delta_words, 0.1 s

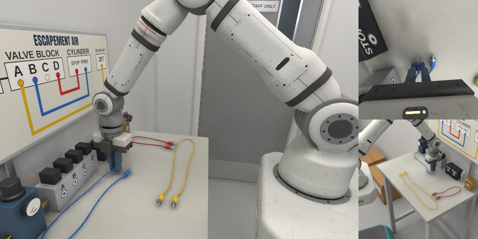R -196 393 573, 1 100 1, 96 -1 -27, 12. Base. Camera 418, 1 36 93, 100 -4 0

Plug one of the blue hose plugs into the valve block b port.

R left 1 up 24 near 14 ccw 13 close 12 B500500500
